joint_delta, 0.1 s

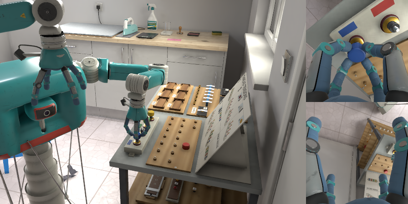R joints 142 42 -101 71 139 -99 -35, 438 -88 1157, 0 0 -100, 0 100 0, 126, tips 0 -73 123, 72 0 123, 0 72 123, -72 0 123. L joints 70 62 -50 119 -88 101 -160, 405 235 872, -1 -1 -100, -63 78 0, 27, tips 0 20 123, 21 0 123, 0 -21 123, -20 0 123. Torso joints 320. Base. Camera 1072 -431 1450, -60 68 -42, 75 67 2

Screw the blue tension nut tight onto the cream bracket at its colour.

L502500499498505499746505t500503500i503500500m500497500r496500500
